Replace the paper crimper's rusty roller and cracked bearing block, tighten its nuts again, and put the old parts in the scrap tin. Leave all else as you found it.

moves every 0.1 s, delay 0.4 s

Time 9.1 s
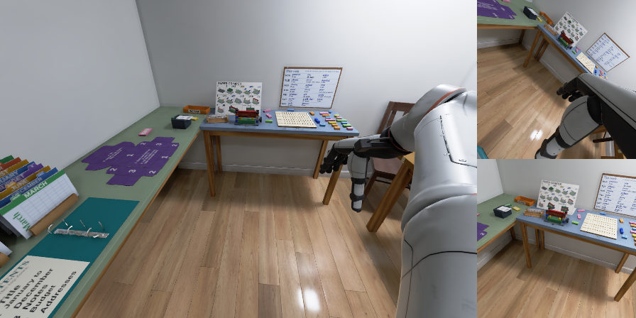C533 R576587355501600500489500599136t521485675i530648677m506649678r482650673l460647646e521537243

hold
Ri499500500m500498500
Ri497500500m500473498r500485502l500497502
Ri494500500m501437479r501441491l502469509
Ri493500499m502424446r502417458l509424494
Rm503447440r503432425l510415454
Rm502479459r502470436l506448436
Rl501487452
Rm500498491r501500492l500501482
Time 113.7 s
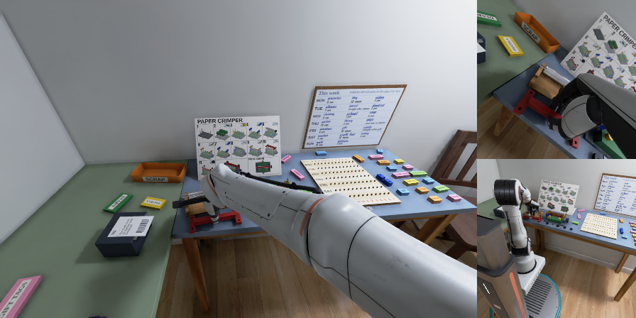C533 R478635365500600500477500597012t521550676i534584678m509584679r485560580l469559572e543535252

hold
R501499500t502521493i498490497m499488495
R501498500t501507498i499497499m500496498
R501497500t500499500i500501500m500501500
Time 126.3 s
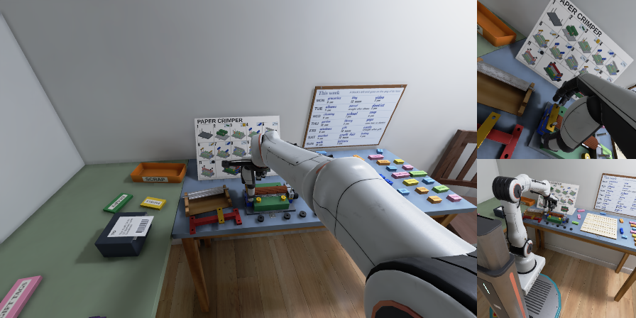C533 R511621390499600500490500599082t521515676i534617677m509618677r486558593l470555584e537534258

Ri500496500m500496500
Rt500499500i500501500m501500500
Rt500504500i500499500m500499500l500500499
Rt500509499i499496500m500497499r500500496l500501497
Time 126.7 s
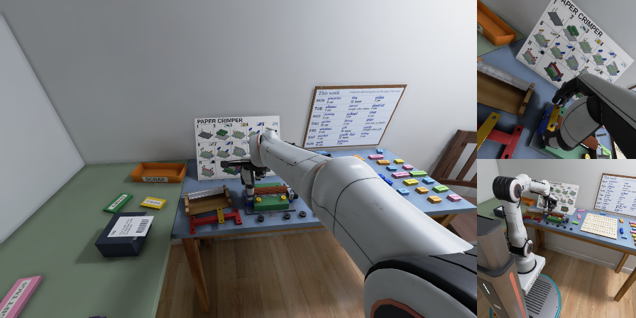C533 R510622390500600500490500599070t522521677i534611677m509612678r486558593l470555584e537534258

Rt500513499i499494500m500495499l501501496
Ri499494500m500494499r500500496l501501496
Rt501512498i500493499m500493499r500500496l501501496
R501498500t501512499r500500496
R501492500r500501496l500501497
R500483500r500501496l500501497
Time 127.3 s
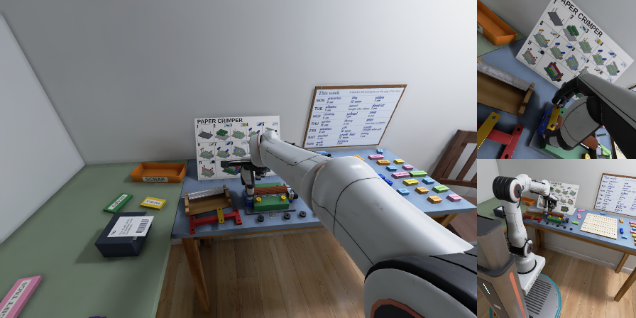C533 R510622390500600500490500599067t521523677i534610678m509612677r486557589l470556580e537534258

R500474500
R499469498500499500500r499501496l500501497
R490468492
R480471486499498500500
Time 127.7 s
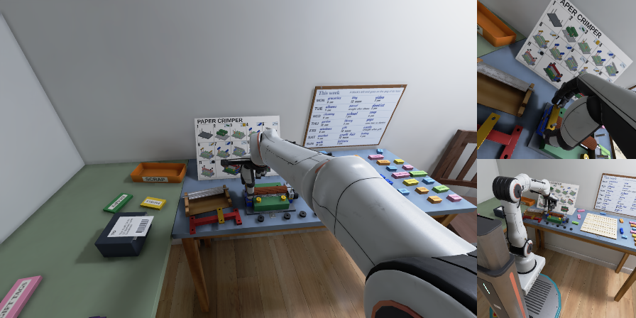C533 R510618390500600500490500600067t522522677i534609678m509611677r486558584l470558576e537534258

R469483479499497500500r500502498l500501499
R462495475500497500500
R458499473500497500500t500513498i499496500m500491499r500502499
R459499473
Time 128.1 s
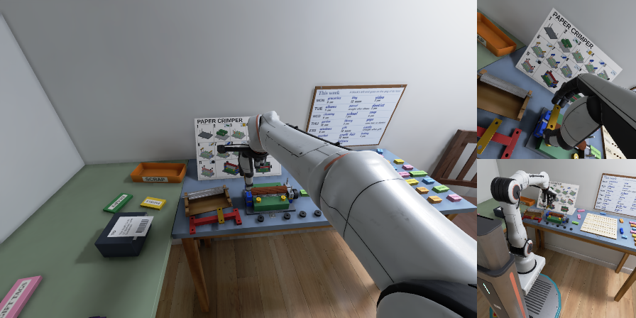C533 R506605387500600500488500599066t522523677i534609677m509611678r486559581l469559573e539534254

R459499472499497501500
R459501472499497501500m500488497
R460504473499497501500
R464510476499497501500
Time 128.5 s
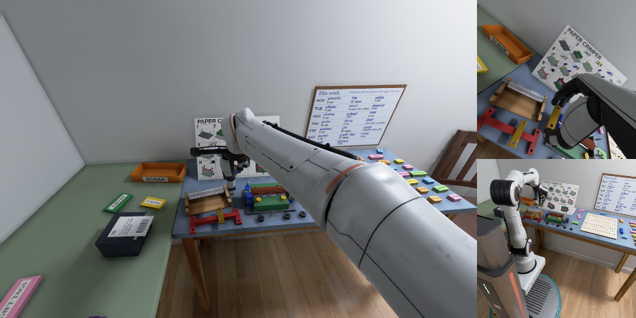C533 R489604376501600501485499599062t522525676i534605677m509613678r486561580l469560572e543535250

R477525484499497501500
R491539493499497501500
R498541499
R501535500500498501500
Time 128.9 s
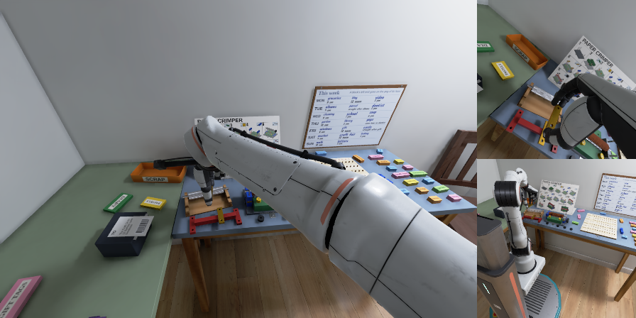C533 R471606364501600501481499598062t523525676i534604677m508612678r486561580l469560572e546535251

R502527500
R502520500500500501500
R501510500
R501502500
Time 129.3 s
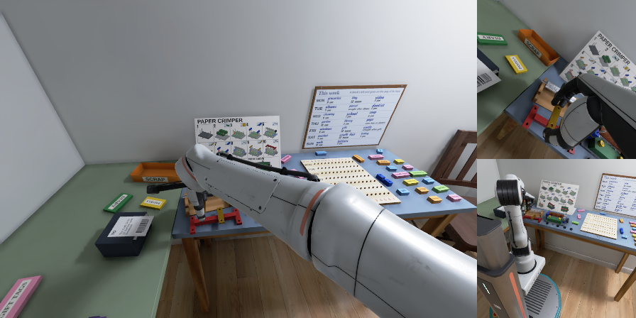C533 R468622362501600500477500597062t523525676i534604677m508612678r486561580l469560572e545535253

Rt498512499
hold
R501500500
R501504499501497502500
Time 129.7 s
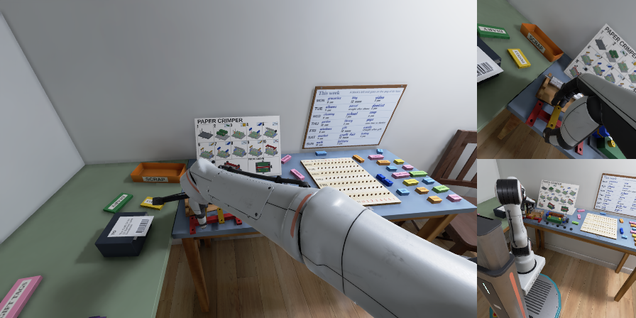C533 R468628362500600500477500597062t523525676i534604677m508612678r486561580l469560572e544534254

R501508498502494504500
R501508498502494504500
R501506500502496504500
R501503500
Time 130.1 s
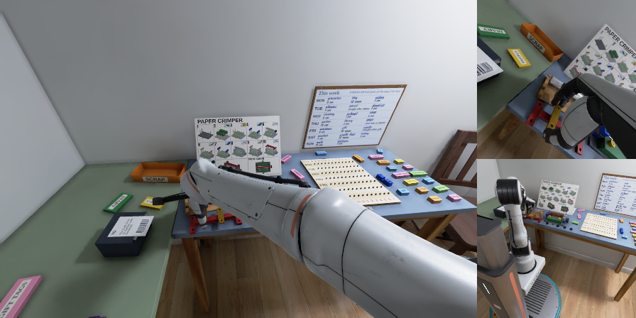C533 R468629362499600501475499597062t521525677i534604677m508612678r486561580l469560572e544534254

R502500499500499501500
R501501500
R501501500500500500500t499512498m500490498
hold
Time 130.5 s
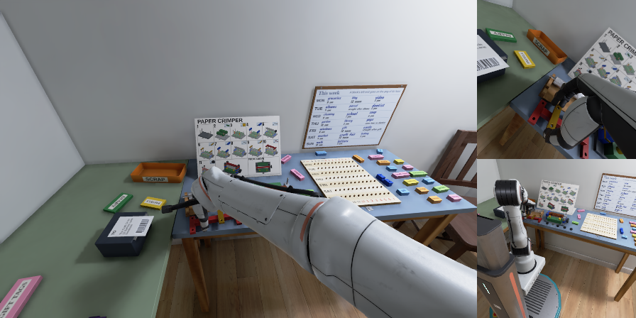C533 R468631362494600503469495595062t521524677i534604677m508612678r486561580l469560572e545535252

hold
R501499500t499509499m500492499
R501498500t500503500m500497500
R501497500t500499500i500501500m500501500
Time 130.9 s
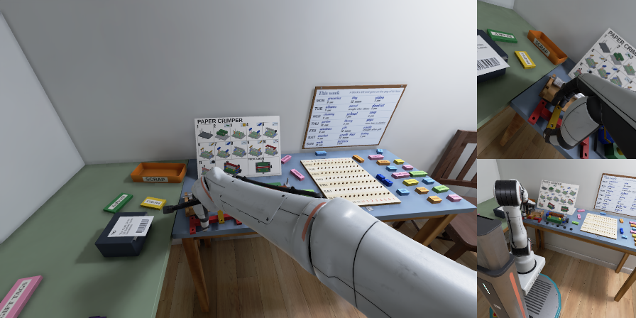C533 R468631362494600503468495595062t521525677i534604677m508612678r486561580l469560572e545535252

Rt500499500i500502500
R500497500t500498500i500503500m500502500
R500496500t500498500i500503500m500502500
R501493500t500494500i500507500m500505500r500499502l500499502
R501489499t500493500i500510501m500506500r500500505l500500504
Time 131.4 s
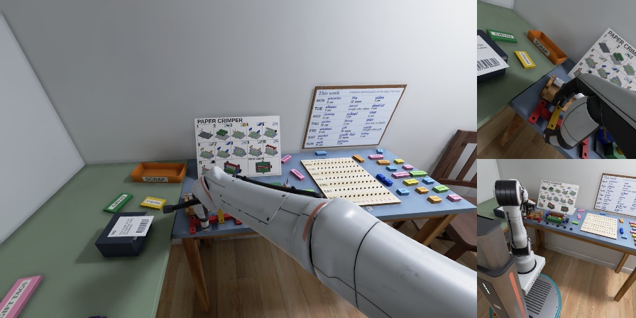C533 R468631362494600503469496595065t522523677i534604677m508614678r486561580l469560572e545535251

R501484499i500509501m501503500r500498505l500498505
R500482500i500505500m501500500r500497509l501497508
R500488500r500498507l502497505
Ri500501500r500499507l501500503
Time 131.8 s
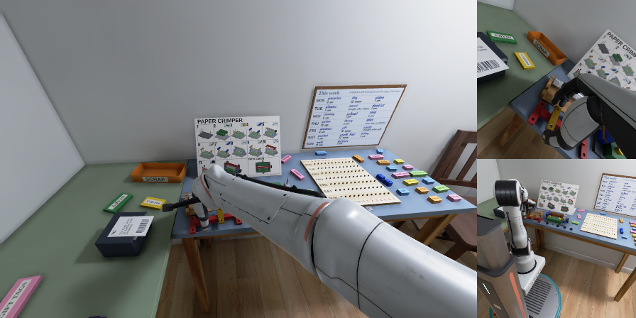C533 R468629362494600503468495595074t521519677i534610677m508617678r486560581l468559574e546535251

Rr500500503l501500502
Rr500500502l500500502
R501497500t500503500i500497500m500497500r500500501l501499503
R501488500t500508500i500491500m500491500
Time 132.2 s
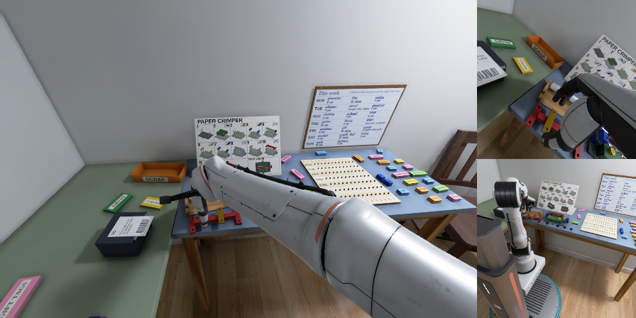C533 R468623362494600503469495595082t521515677i534617678m509619678r486558590l470556581e547535249

R501476500t500512500i500488500m500488500
R503466500500502500500t500511500i500488500m500487500
R508462502500503499500t500510500i500489500m500489500
R524470505499503499500t500508500i500494500m500494500
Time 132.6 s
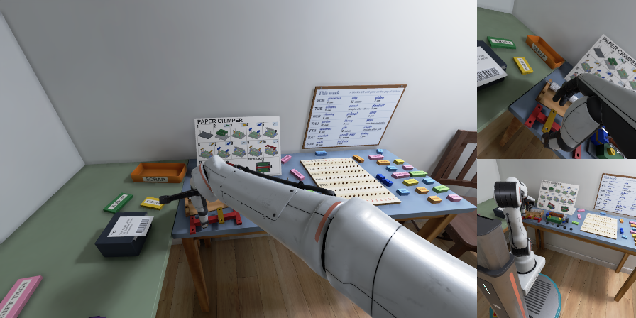C533 R468622362494600503469496595079t522516677i534616678m509617678r486557594l470556584e547535249

R540483507499503499500t500503500i500497500m500497500
R548493509499503499500t500499500i500499500
R550498510499503499500t500505499i500496499m500496499r500500499l500500499
R550500510499504498500t500502500i500499500m500499500r499500500l500499500
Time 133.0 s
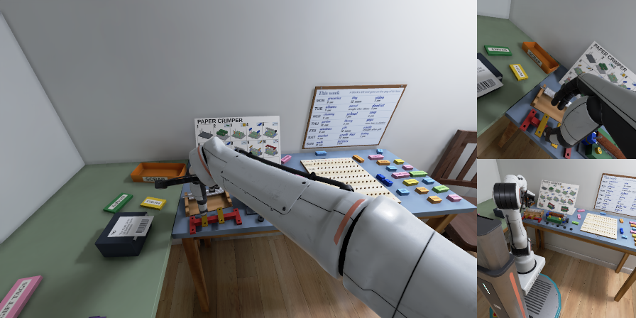C533 R471608363494600503471495596050t522530677i534601678m509601678r486557594l470556585e548536246

R551500509500504498500i500501500r500500501l500499500
R550500509500503498500m500502500r500500501l500500501
R550500510499504498500l500501500
R550500510499504498500
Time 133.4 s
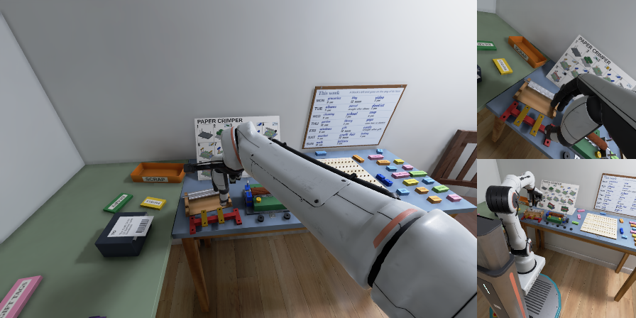C533 R492605367495600502476497597042t522534676i534597678m509598678r486557593l470556584e546538238

R551500510500504498500
R551500510500504498500l501500500
R550501510499503498500
R545501509499503497500
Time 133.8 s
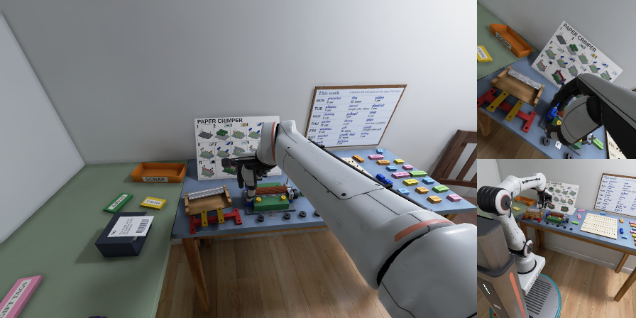C533 R513605371496600501481498598044t522534677i534599678m509599678r486557594l469556585e539538236

R540500508500503497500
R532500506500503498500
R525500505
R513500503
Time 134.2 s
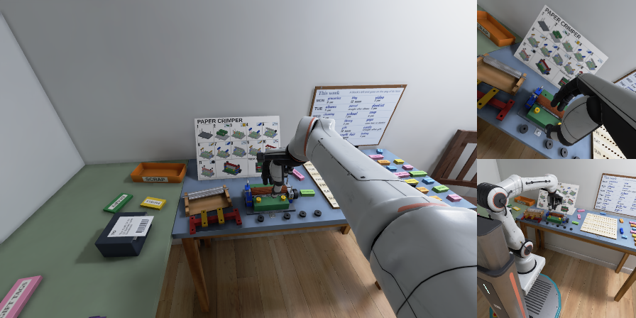C533 R535605375498600500486500599044t522534677i534599678m509599678r486557594l470556585e533536241

R504500500
hold
hold
hold
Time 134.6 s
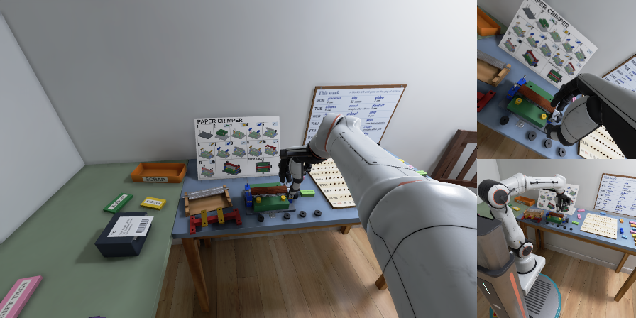C533 R548605377499600500489500599044t522534677i534599678m509599678r486557594l470556585e532536246

hold
hold
R499500500
hold
